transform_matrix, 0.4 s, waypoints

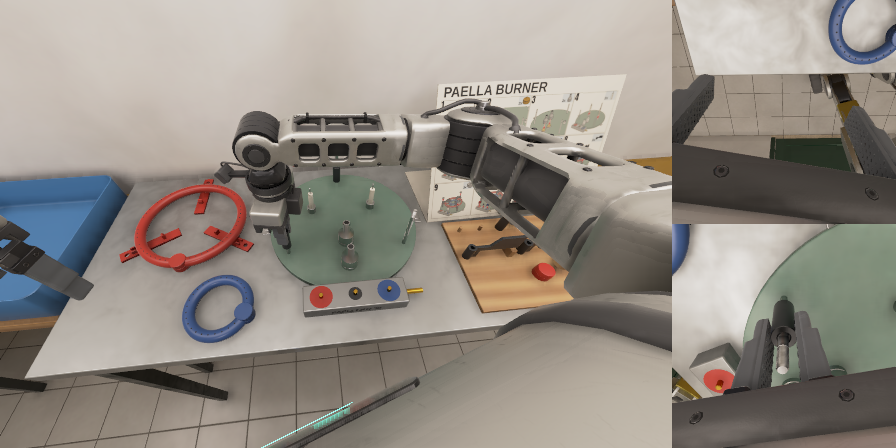R 426 -43 933, -1 0 -100, 90 -44 -1, 19. L 366 255 1066, 0 0 -100, -50 -87 0, 110. Base. Head -22 52. Camera 110 -28 1340, 58 -23 -78, -37 -93 0
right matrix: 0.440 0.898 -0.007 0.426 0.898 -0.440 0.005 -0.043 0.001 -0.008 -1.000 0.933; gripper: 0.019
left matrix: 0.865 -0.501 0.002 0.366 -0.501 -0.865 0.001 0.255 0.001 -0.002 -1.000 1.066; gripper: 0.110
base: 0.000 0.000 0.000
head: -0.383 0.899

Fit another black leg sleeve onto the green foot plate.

right matrix: 0.440 0.898 -0.005 0.427 0.898 -0.440 0.006 -0.043 0.003 -0.007 -1.000 0.906; gripper: 0.013
